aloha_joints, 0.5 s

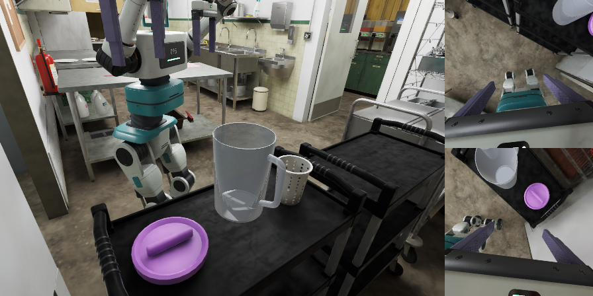R joints 147 -6 109 74 33 98 118, 370 -485 1257, 0 0 -100, 0 -100 0, 128. L joints 132 9 -82 89 -48 103 -92, 305 -17 1226, 0 0 -100, 0 -100 0, 128. Torso joints 373. Camera 738 -940 1327, -31 83 -47, 93 37 3
[2.303, 0.164, -1.434, 1.556, -0.833, 1.789, -1.610, 1.00, 2.571, -0.099, 1.899, 1.284, 0.575, 1.716, 2.056, 1.00, 0.373]

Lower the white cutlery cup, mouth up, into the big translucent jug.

[2.303, 0.164, -1.434, 1.556, -0.834, 1.789, -1.611, 1.00, 2.530, -0.129, 1.938, 1.284, 0.642, 1.694, 2.073, 1.00, 0.373]
